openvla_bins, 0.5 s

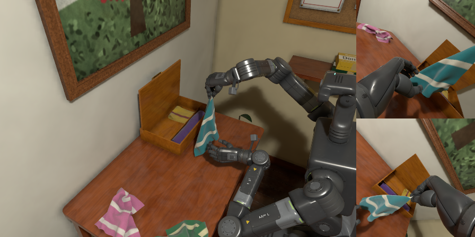R 147 -101 1146, -5 56 83, -91 -38 19, 0, tips 15 44 125, 23 53 126, 3 49 127, -13 47 122, -27 49 110. L 174 112 1204, -36 -37 86, 93 -23 29, 33, tips 15 -23 124, 21 -71 125, 4 -71 125, -12 -71 122, -28 -74 109. Camera 982, 0 -78 -62

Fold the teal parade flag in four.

128 128 128 128 128 128 1 128 128 128 128 128 128 128 128 128 128 128 128 128 128 128 128 128 128 128 128 128 89 128 128 128 128 128 128 128 128 128 128 128 128 128 128 128
